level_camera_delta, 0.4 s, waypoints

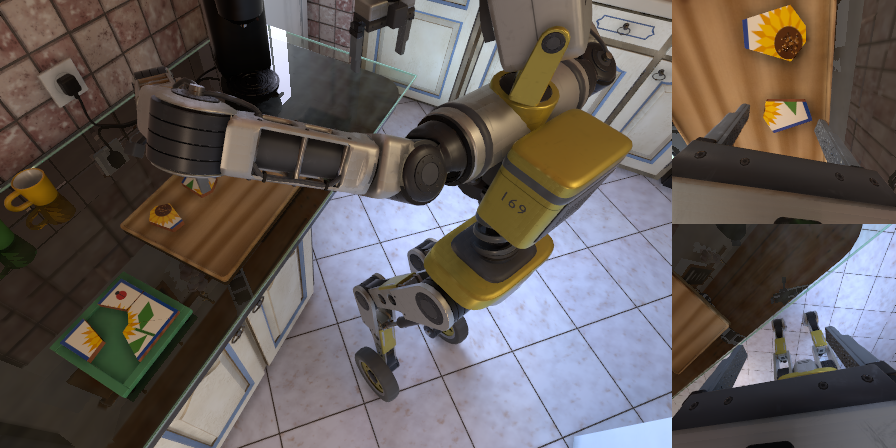R 101 423 727, 0 100 0, 81 0 59, 110. L -291 596 548, 0 100 -1, -68 1 73, 92. Base. Camera 1551, 2 82 58, 100 -3 0

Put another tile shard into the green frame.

R500500500500500500500 L500505513501501500500 B500500500
